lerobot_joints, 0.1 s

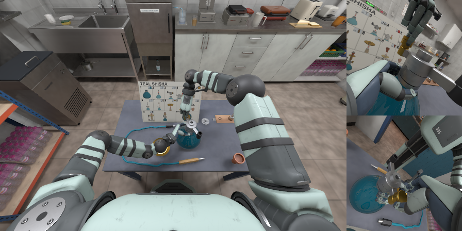R joints 109 -2 17 55 -29 -87 -122, 502 -72 933, 0 0 -100, -96 29 0, 15, tips 12 20 104, 14 58 105, 5 36 58, -8 34 51. L joints 60 23 57 97 -46 24 -39, 453 -97 847, 9 -97 -22, -100 -9 0, 50, tips 13 -11 105, 18 -71 106, 4 -76 105, -10 -85 102. Torso joints 737. Base. Head 0 55. Camera 128 1 1459, 57 0 -82, 0 -100 0
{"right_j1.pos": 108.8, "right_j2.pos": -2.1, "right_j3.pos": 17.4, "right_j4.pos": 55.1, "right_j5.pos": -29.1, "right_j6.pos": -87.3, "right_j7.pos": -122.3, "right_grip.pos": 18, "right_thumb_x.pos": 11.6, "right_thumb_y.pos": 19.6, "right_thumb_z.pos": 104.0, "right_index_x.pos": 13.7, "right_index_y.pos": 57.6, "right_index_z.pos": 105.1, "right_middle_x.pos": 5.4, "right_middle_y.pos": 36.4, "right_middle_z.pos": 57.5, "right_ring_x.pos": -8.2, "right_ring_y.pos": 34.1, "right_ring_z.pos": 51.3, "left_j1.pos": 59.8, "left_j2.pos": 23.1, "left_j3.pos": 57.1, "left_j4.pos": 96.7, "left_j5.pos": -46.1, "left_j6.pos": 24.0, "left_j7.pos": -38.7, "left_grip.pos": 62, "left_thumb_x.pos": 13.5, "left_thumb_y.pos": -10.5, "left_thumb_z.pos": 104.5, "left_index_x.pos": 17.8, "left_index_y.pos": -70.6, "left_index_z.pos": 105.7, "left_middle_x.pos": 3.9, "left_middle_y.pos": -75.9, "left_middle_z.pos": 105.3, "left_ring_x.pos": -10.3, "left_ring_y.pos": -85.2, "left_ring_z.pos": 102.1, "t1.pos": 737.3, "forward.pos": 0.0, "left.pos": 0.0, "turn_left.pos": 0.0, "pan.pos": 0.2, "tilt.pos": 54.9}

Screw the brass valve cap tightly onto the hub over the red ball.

{"right_j1.pos": 114.0, "right_j2.pos": 5.0, "right_j3.pos": 19.7, "right_j4.pos": 67.7, "right_j5.pos": -23.5, "right_j6.pos": -71.0, "right_j7.pos": -109.6, "right_grip.pos": 0, "right_thumb_x.pos": 14.5, "right_thumb_y.pos": 37.3, "right_thumb_z.pos": 99.3, "right_index_x.pos": 15.7, "right_index_y.pos": 39.3, "right_index_z.pos": 99.3, "right_middle_x.pos": 5.4, "right_middle_y.pos": 36.4, "right_middle_z.pos": 55.9, "right_ring_x.pos": -8.2, "right_ring_y.pos": 34.1, "right_ring_z.pos": 50.4, "left_j1.pos": 59.7, "left_j2.pos": 23.0, "left_j3.pos": 57.1, "left_j4.pos": 96.7, "left_j5.pos": -46.4, "left_j6.pos": 24.0, "left_j7.pos": -39.1, "left_grip.pos": 44, "left_thumb_x.pos": 10.5, "left_thumb_y.pos": -37.4, "left_thumb_z.pos": 98.5, "left_index_x.pos": 17.8, "left_index_y.pos": -54.2, "left_index_z.pos": 103.8, "left_middle_x.pos": 3.8, "left_middle_y.pos": -66.0, "left_middle_z.pos": 104.0, "left_ring_x.pos": -10.9, "left_ring_y.pos": -79.9, "left_ring_z.pos": 103.1, "t1.pos": 737.2, "forward.pos": 0.0, "left.pos": 0.2, "turn_left.pos": 0.0, "pan.pos": 0.2, "tilt.pos": 54.9}
